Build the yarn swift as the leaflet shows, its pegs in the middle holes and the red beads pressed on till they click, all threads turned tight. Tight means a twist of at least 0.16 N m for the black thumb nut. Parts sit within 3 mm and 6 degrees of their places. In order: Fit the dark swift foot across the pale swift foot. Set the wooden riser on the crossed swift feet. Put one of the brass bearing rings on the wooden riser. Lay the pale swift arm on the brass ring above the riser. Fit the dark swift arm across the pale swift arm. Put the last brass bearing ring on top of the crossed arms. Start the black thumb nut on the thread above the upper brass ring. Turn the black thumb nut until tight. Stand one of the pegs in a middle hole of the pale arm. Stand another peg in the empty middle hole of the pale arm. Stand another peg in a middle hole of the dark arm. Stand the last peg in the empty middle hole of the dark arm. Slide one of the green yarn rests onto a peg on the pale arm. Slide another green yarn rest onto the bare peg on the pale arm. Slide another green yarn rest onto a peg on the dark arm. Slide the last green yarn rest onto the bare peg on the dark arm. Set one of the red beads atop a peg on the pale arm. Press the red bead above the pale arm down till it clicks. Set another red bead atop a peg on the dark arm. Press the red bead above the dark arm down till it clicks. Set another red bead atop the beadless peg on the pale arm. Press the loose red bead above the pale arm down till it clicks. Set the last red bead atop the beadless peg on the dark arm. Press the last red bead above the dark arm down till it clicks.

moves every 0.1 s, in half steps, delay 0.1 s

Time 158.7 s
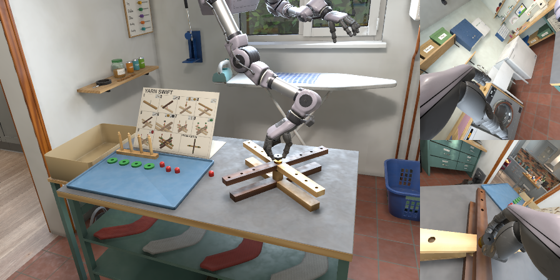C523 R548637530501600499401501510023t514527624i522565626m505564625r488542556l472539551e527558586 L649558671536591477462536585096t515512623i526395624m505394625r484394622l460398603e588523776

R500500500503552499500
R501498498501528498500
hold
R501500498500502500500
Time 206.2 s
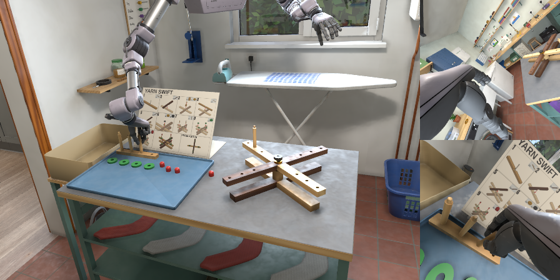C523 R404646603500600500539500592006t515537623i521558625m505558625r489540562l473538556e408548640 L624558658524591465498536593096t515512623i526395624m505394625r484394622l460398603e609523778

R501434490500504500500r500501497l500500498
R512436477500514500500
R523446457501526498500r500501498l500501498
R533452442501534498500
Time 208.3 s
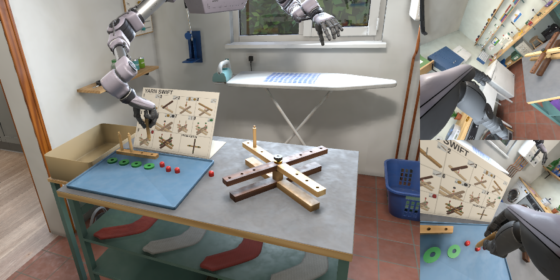C523 R426614566500600500584500555005t515537623i521558625m505558624r488543556l472539551e401529621 L627558659525591466495536593096t515512623i526395624m505394625r484394622l460398603e608523779

B552495562
B558496570
B562496575
B564496578
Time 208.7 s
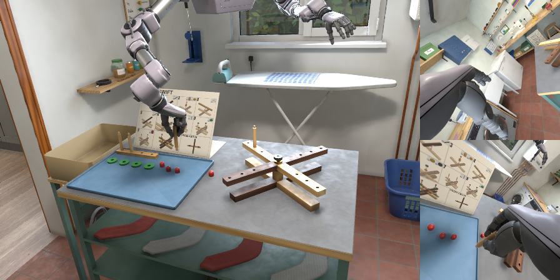C523 R460613537500600499573500568005t515537623i521558625m505558624r488543556l472539551e426529587 L643558662531591471479536591096t515512623i526395624m505394625r484394622l460398603e604523778

B566496580
B565496578
B560496573
B554496566
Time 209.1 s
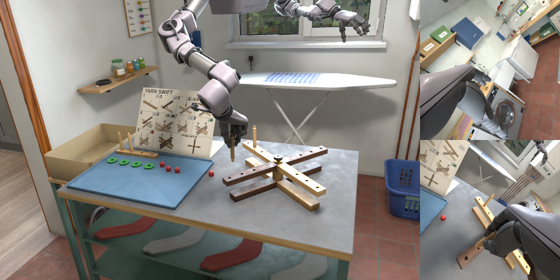C523 R506613512500600499559500581005t515537623i521558625m505558624r488543556l472539551e468529550 L660558670536591477462537585096t515512623i526395624m505394625r484394622l460398603e599523776

B545497555
B536497543
B526498531
B514498517
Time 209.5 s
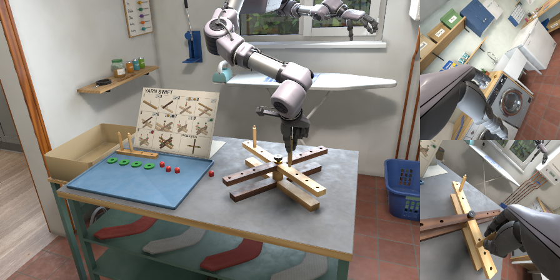C523 R552614497500600500543500590005t515537623i521558625m505558624r488543556l472539551e505529530 L674558681539591484447536576096t515512623i526395624m505394625r484394622l460398603e595523774

hold
hold
hold
hold
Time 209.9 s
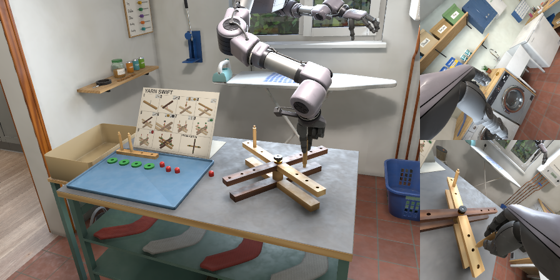C523 R563614495500600500539500592005t515537623i521558625m505558624r488543556l472539551e511529527 L677558684540591486443536574096t515512623i526395624m505394625r484394622l460398603e595523773

hold
hold
R505516498
R510532497503500499500
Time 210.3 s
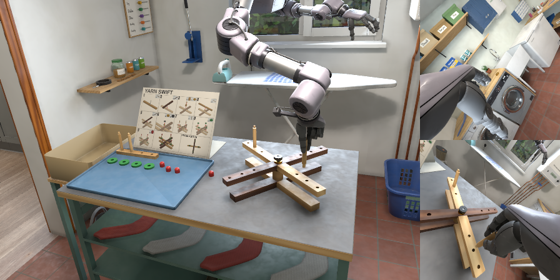C523 R563614495500600499539501592005t515537623i521558625m505558624r488543556l472539551e511529527 L677558684540591486443536574096t515512623i526395624m505394625r484394622l460398603e595523773

R513542498504500499500
R511542498
R509536499502500501500
R506530500
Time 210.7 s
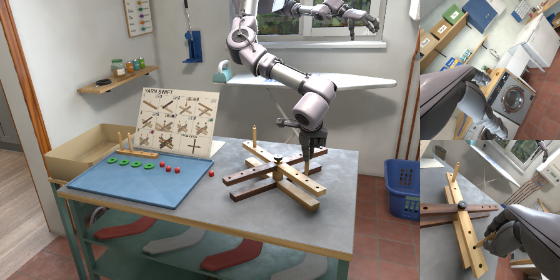C523 R565622494501600502539498592005t515537623i521558625m505558624r488543556l472539551e519537530 L677558684540591486443536574096t515512623i526395624m505394625r484394622l460398603e595523773

R503524499
R500520500
R500520500
R498518499
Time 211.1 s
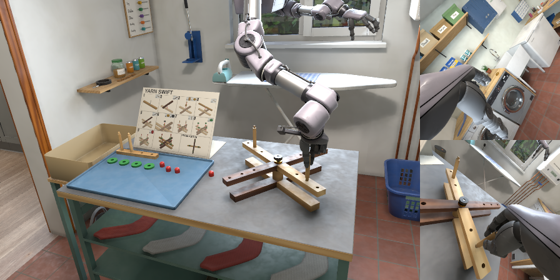C523 R565627495500600502539498592005t515537623i521558625m505558624r488543556l472539551e526541531 L677558684540591486443536574096t515512623i526395624m505394625r484394622l460398603e595523773

R500512500
hold
hold
hold
hold
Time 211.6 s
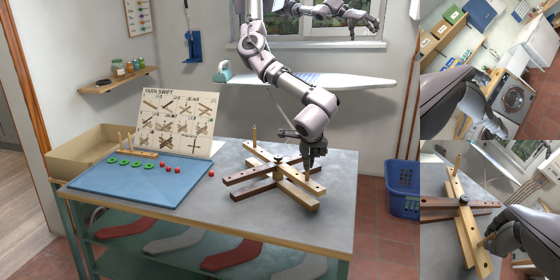C523 R565629495500600502539498592005t515537623i521558625m505558624r488543556l472539551e528542532 L677558684540591486443536574096t515512623i526395624m505394625r484394622l460398603e595523773

hold
R498500499
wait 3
Rt500506498i500496499m500497499
Rt500501500i500499500m500499500
Rt500499500i500501500m500501500
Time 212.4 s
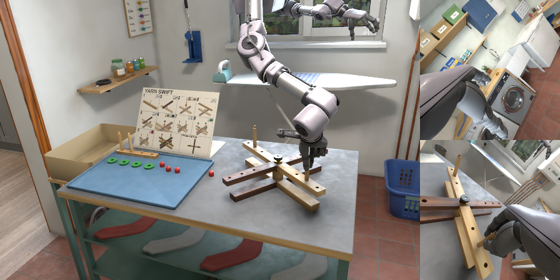C523 R565629495500600502539498592006t515536623i521558625m505558625r488543556l472539551e528542532 L677558684540591486443536574096t515512623i526395624m505394625r484394622l460398603e595523773

hold
Rt500500499i500501500m500501500
Rt500499500i500501500m500501500
Rt500495500i501506500m500506500
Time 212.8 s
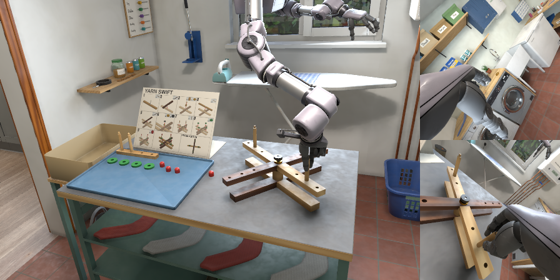C523 R565629495500600502539498592010t515535623i522560625m505559625r488543556l472539551e528542532 L677558684540591486443536574096t515512623i526395624m505394625r484394622l460398603e595523773

Rt500490501i501510500m500510500r500498505l500499504
Rt500492501i501508500m500508500r500498506l500499505
Rr500498506l500499506
Rt500498500r500499505l500499505
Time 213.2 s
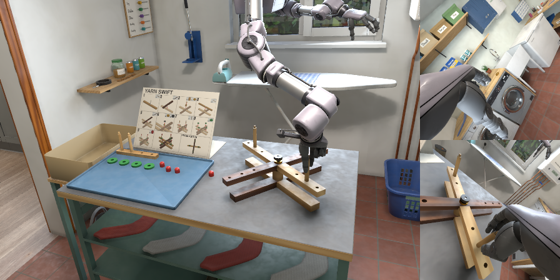C523 R565629495500600502539498592028t515526624i522569625m505569625r489541561l473538555e528542532 L677558684540591486443536574096t515512623i526395624m505394625r484394622l460398603e595523773

hold
R498488499t500499500r500500502
R498466499
R498448499
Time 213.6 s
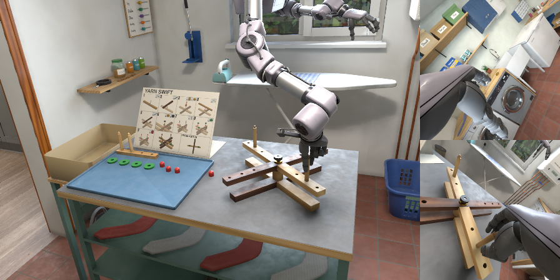C523 R565628495501600502539498592029t515525624i522569625m505569625r489540565l473538559e527542532 L678558684540591486443536574096t515512623i526395624m505394625r484394622l460398603e595523773

R500438500
R496440505500504500500
R491448514500510500500
R483476530500518500500
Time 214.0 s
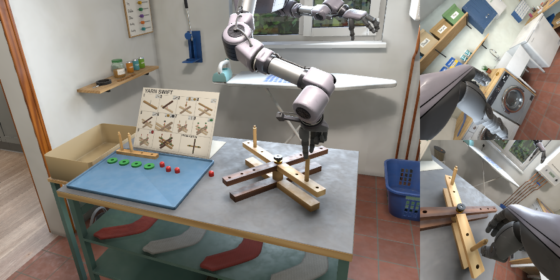C523 R565617495500600501540499592030t515524624i522569625m505569625r489540566l473538559e516534528 L678558684540591486443536574096t515512623i526395624m505394625r484394622l460398603e595523773

R477512547500526500500
R474532552498530499500
R476532545498526499500
R485520526498516499500
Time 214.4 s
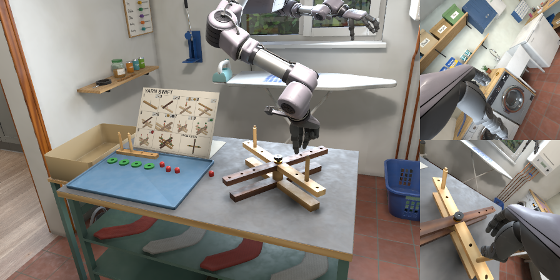C523 R560617504499600500556500583030t515524624i522569625m505569625r489540566l473538559e503523526 L677558684540591486443536574096t515512623i526395624m505394625r484394622l460398603e595523773

hold
R497502503
hold
hold
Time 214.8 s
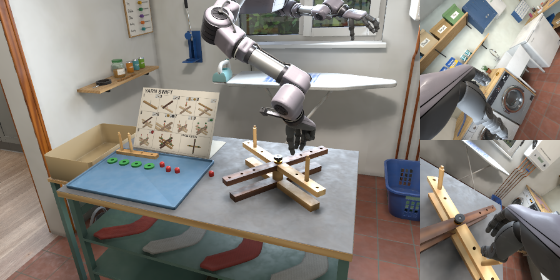C523 R558619506500600499560501580030t515524624i522569625m505569625r489540566l473538559e500520527 L678558684540591486443536574096t515512623i526395624m505394625r484394622l460398603e595523773

B497500497
B491500489
B482501478
B472502466
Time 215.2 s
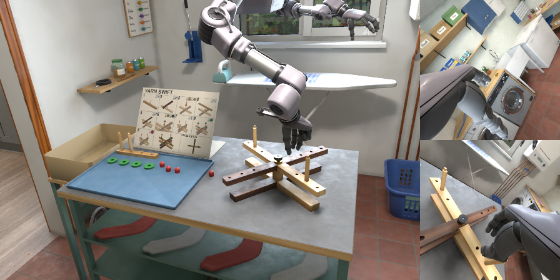C523 R554619507500600499561501579030t515524624i522569625m505569625r489540566l473538559e497520528 L676558682540591485445536575096t515512623i526395624m505394625r484394622l460398603e595523773

B462502455
B454503445
B446504436
B441505429
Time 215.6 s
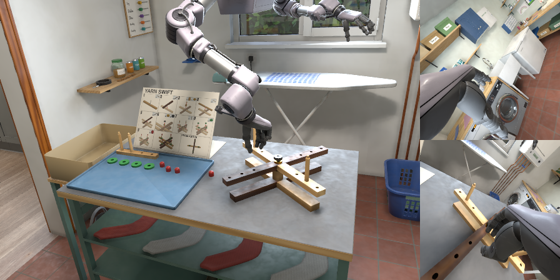C523 R520619515500600499572501570030t515524624i522569625m505569625r489540566l473538559e470520542 L665558672537591480456536582096t515512623i526395624m505394625r484394622l460398603e597523774

B436506423
B434506420
B433507419
B432507417
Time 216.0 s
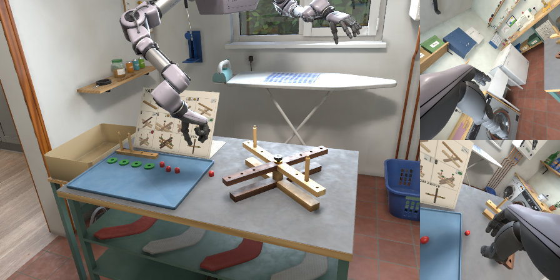C523 R467619539500600500585500552030t515524624i522569625m505569625r489540566l473538559e426520574 L644558660532591472475536590096t515512623i526395624m505394625r484394622l460398603e600523774

B435506421
B436506422
B441505428
B448505437
